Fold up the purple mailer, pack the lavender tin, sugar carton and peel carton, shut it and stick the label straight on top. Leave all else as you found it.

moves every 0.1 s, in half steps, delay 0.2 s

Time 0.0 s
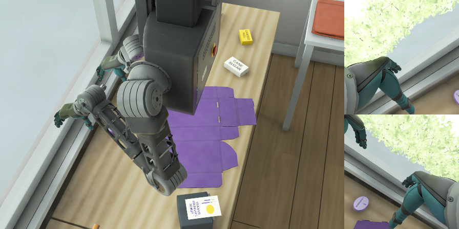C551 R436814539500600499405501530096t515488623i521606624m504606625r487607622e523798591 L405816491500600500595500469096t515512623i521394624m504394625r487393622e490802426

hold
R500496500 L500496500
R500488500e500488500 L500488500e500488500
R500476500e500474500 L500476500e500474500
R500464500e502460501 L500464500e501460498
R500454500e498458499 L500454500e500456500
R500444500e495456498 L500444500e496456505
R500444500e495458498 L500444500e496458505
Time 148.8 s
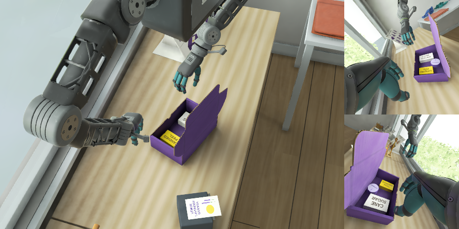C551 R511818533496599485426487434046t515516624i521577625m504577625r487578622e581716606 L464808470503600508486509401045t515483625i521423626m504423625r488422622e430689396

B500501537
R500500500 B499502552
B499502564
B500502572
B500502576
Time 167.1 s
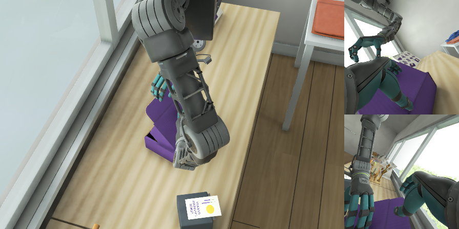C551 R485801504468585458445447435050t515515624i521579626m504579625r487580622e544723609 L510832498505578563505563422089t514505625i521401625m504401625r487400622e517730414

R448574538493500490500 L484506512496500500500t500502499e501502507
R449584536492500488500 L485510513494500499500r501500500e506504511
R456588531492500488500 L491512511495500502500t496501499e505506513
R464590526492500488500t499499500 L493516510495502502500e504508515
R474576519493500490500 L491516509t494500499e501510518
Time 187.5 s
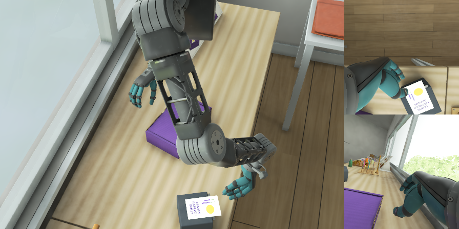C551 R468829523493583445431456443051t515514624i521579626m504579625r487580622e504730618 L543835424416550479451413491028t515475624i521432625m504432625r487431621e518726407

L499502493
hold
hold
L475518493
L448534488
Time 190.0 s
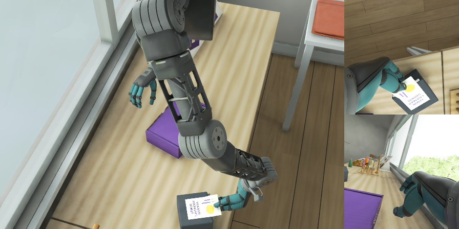C551 R468829523493583445431456443051t515514624i521579626m504579625r487580622e504730618 L533842419409541491459409496000t515460624i521447625m504448626r487452622e515728409

Lt501489496m500505498
hold
L502494501
L502488501e489498491
L498480499
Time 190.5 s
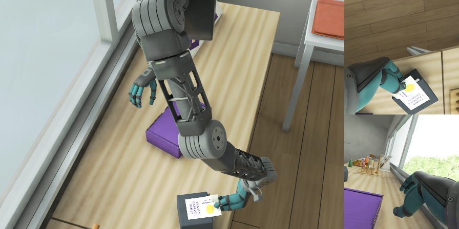C551 R468829524493583445431456443051t515514624i521579626m504579625r487580622e504730618 L533841419409541491459409496000t515459624i520448624m504448626r487453621e515728408

L496472500
L494458499
L487444499
L486428498
L484420497
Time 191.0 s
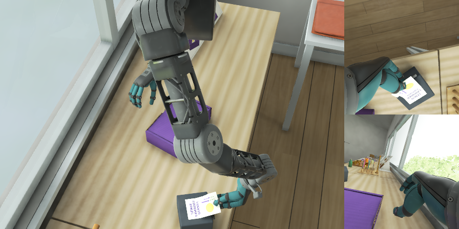C551 R468829524493583445431456443051t515514624i521579626m504579625r487580622e504730618 L531833418409541490459409496000t515459624i520448624m504449626r487453621e510724400

L489444500
L496476500
hold
hold
R500500500
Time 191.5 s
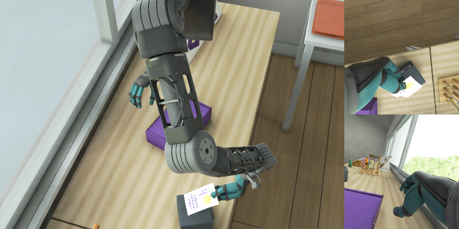C551 R468829524493583445431456443051t515514624i521579626m504579625r487580622e504731618 L529822418409541490459409496000t515459624i520448624m504449626r487453621e507718392

R516496507510494498500t500489500i500512500m500512500r500512500 L499498502498486499500
R547486521530486492500t500480500i500518500m500520500r500520500 L495494506496462498500
R573476533546478485500i500517500 L491492511495442498500i500505499m500505497
R586472534550474485500 L488490512493436497500
R584472533550474485500 L485490509491436496500
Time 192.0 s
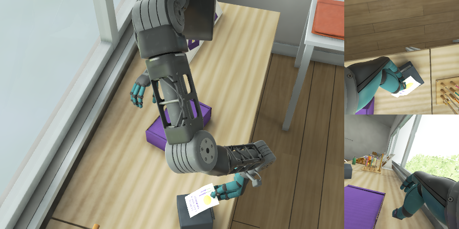C551 R474828526499590456434466433080t515499625i521594626m504594626r487595622e512726623 L528821418412541475460409491000t515459624i520448624m504449626r487453621e508717392

R586476534552474486500 L483490508493436497500
R583478539553474484500 L483490510494436495500e491502500
R580478538552476486500 L478490514494436495500m501503499
R580480536552476486500 L472492518495436496500
R582480532553476484500 L472492523497434497500
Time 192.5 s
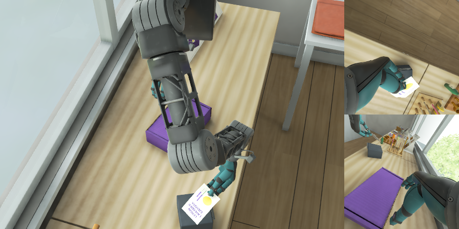C551 R496821537517599500450509414091t515494624i521599626m504599625r487600622e539719620 L526818419442541430465409475000t516459624i521448625m503450625r487453621e507718392

R564484524542480488500 L467492525497436497500
R532492512522490495500 L461494529497436497500t500488496m500505498
L460494535497436497500
L460494537497434497500
L458496540499436497500
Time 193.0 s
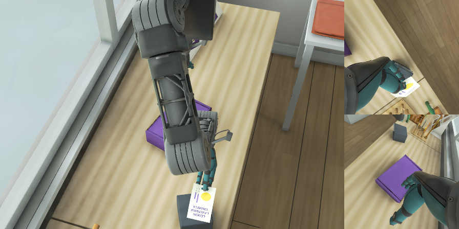C551 R510817545522591534465540415091t515494624i521599626m504599625r487600622e546717616 L520816425491540409481409462000t515459624i521448625m504450625r487453621e504718392

L454496543501436498500
L453498551501436498500
L451498555501434498500
L448500562500436500500
L446500566500436500500
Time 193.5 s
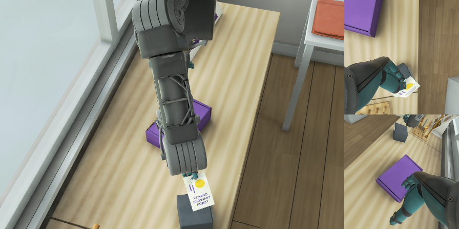C551 R510817545522591534465540415091t515494624i521599626m504599625r487600622e545717616 L511815436542539418502409458000t515459624i521447625m503450626r487453621e503721395

L448502573499436502500
L447502579497434501500
L447504590497436503500
L445506598496436505500
L449506604496436505500e503536558
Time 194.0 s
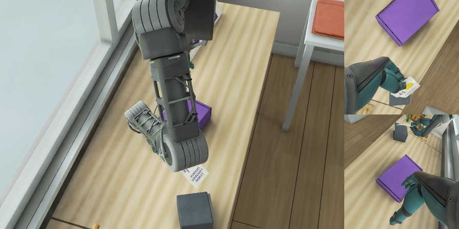C551 R510817545522591534465540415091t515494624i521599626m504599625r487600622e545717616 L497816459582538458526409468000t515459624i521447625m503450626r487453621e503728404

L452508608496436505500
L453510610494442504500
L458510613491448500500
L463512617489454500500
L465514618489456500500
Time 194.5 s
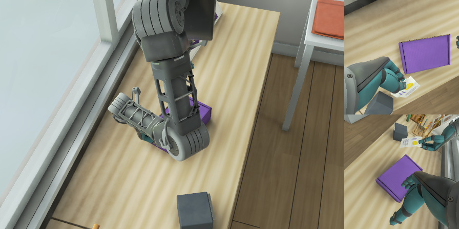C551 R510817545522591534465540415091t515494624i521599626m504599625r487600622e545717616 L486818488592539503540409492000t515459624i521447625m503450626r487453621e504737421

L468514620491458500500e478522578
L467512617491456500500e455518557
L473510591493466501500e459512538
L486504546496482500500
L499502513
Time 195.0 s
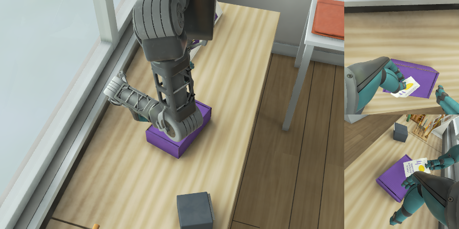C551 R510817545522591534465540415091t515494624i521599626m504599625r487600622e545717616 L478821516586540530538408513000t515459624i521447625m503450626r487453621e497743439

hold
hold
hold
B500501495
B500502486
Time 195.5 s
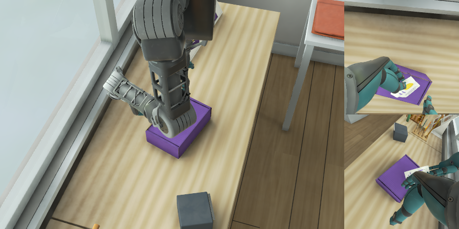C551 R510817545522591534465540415091t515494624i521599626m504599625r487600622e545717616 L477821519585541533538409515000t515459624i521447625m503450626r487453621e497743440

B501504475
B501506465
B501508455
B501509446
B501510438
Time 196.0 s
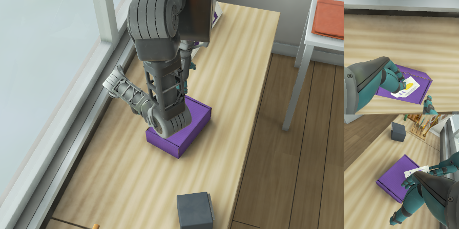C551 R512817543524591532459540418091t515494624i521599626m504599625r487600622e555717610 L477821520587541527539409512000t515459624i521447625m503450626r487453621e490743439

B501512431
B500513425
Lt499489496i500506498m501504498 B499515420
B498515416
B498516414
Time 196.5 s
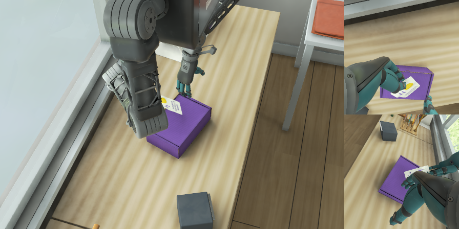C551 R518817535531591526441540430091t515494624i521599626m504599625r487600622e576717589 L479821521591541506541409503000t515459624i521447625m503450626r487453621e471743439

B497515414
B496515414
B495514416
B494514419
B494512424
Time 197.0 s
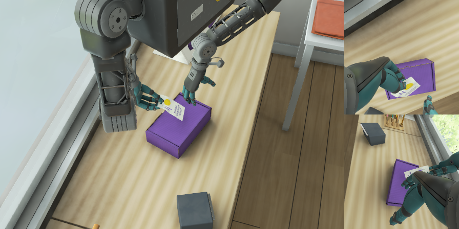C551 R525817522538591515423540451091t515494624i521599626m504599625r487600622e597717556 L483821520589541478539409491000t515459624i521448625m504450626r487453621e452743444

R500500500501500498500 B494511429
B494509436
B494508444
B495506452
B496505462
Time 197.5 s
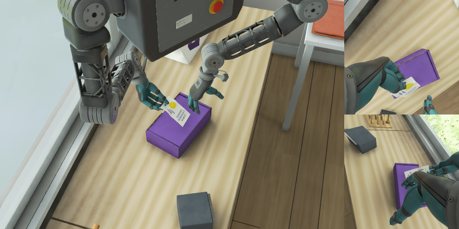C551 R529817508541591505413541474091t515494624i521599626m504599625r487600622e607718525 L488821517580541455536409480000t515459624i521448625m504450626r487453621e439743452

B497503472
B498502483
hold
hold
hold
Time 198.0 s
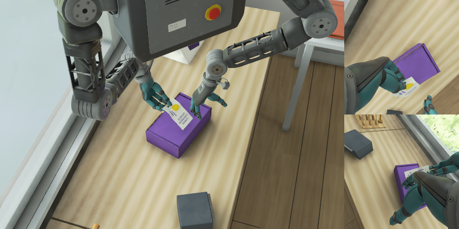C551 R530817503541591501411541482091t515494624i521599626m504599625r487600622e609718514 L490821516575541448534409477000t515459624i521448625m504450626r487453621e436743455

hold
hold
R479524493500502500500 L501512498500498500500
R464544488500504500500 L502526496500494500500
R466536489 L500532496500494500500
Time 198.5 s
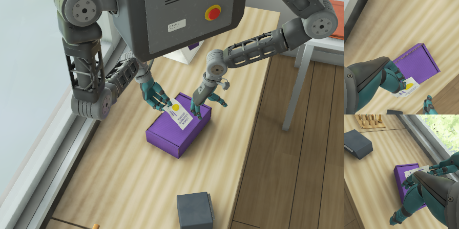C551 R530818503541591501411541481091t515494624i521599626m504599625r487600622e607719513 L490821516575541448534409477000t515459624i521448625m504450626r487453621e436743455

R486514496 L503530497502494501500
L506518501
L503508499500498500500
hold
hold
